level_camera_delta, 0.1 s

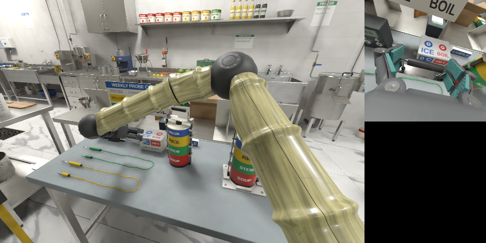R -250 374 641, 27 56 78, 94 0 -33, 96. Head -6 26. Camera 530, 0 44 90, 100 0 0

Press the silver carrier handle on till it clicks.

R540475473500502500490
